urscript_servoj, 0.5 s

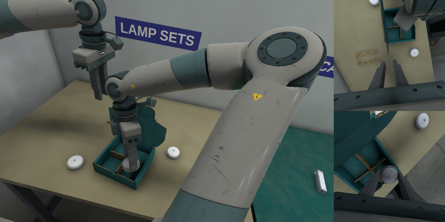R joints 136 23 -121 125 -46 72 -48, 387 -119 97, -20 -15 -97, -79 -56 25, 56. L joints 119 19 -85 94 118 -102 -20, 529 37 237, 1 0 -100, -99 16 -1, 24. Torso joints 495. Camera 85 -230 585, 77 5 -63, 17 -98 13
servoj([2.3791, 0.3976, -2.1055, 2.1772, -0.8051, 1.2625, -0.8337]) # right
rq_move(143) # right
servoj([2.0722, 0.3373, -1.4754, 1.6416, 2.0617, -1.7804, -0.3511]) # left
rq_move(207) # left
set_torso([0.495])

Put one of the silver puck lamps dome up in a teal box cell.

servoj([2.3719, 0.3898, -2.1060, 2.1738, -0.8087, 1.2465, -0.8145]) # right
rq_move(146) # right
servoj([2.0763, 0.3308, -1.4819, 1.6314, 2.0651, -1.7769, -0.3825]) # left
